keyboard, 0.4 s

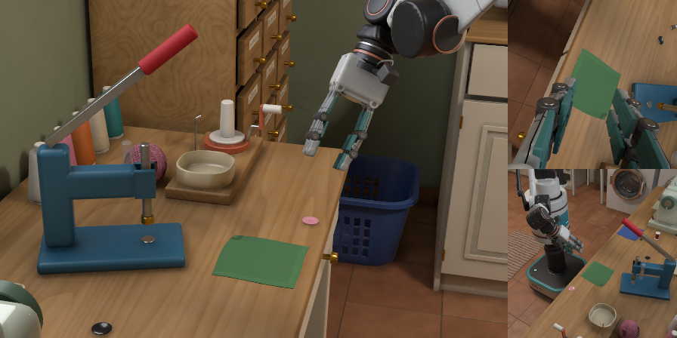R 134 547 1271, -40 83 -39, -91 -42 5, 44. Camera 733, 1 42 91, 100 -2 0

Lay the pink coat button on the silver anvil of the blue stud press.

> d10 f25 w49 k12 e12 l2
